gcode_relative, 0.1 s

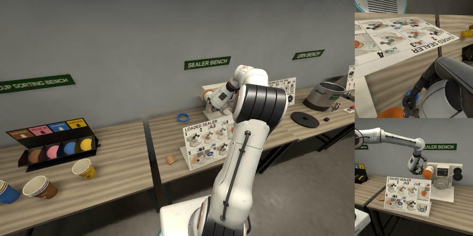R 673 -280 287, 65 -17 -74, -37 78 -51, 14, tips 21 41 176, 22 90 178, 10 64 89, -14 60 79, -31 59 72. Base. Camera 23 138 829, 72 -16 -67, -21 -98 0

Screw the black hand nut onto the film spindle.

G91 G1 X4.1 Y-11.1 Z0.9 A2.8 B-2.7 C-2.6 S0.0
